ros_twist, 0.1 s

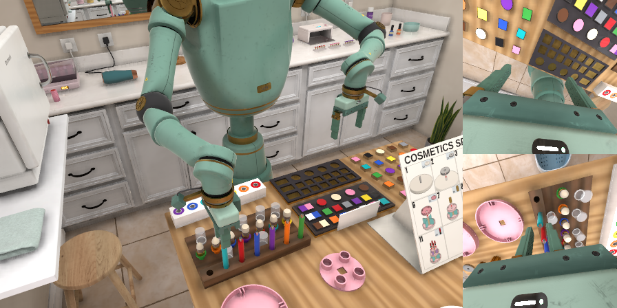R 493 -407 137, 0 0 -100, -98 18 0, 26. L 377 162 171, -1 0 -100, 0 -100 0, 110. Base. Camera 951 -650 713, -71 44 -55, 56 83 -6

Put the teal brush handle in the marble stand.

right_twist: {linear: {x: -0.001, y: 0.004, z: -0.037}, angular: {x: 0.00, y: 0.00, z: 0.00}}
right_gripper: {position: 0.026}
left_twist: {linear: {x: 0.000, y: 0.000, z: 0.000}, angular: {x: 0.00, y: 0.00, z: 0.00}}
left_gripper: {position: 0.110}
cmd_vel: {linear: {x: 0.000, y: 0.000}, angular: {z: 0.00}}
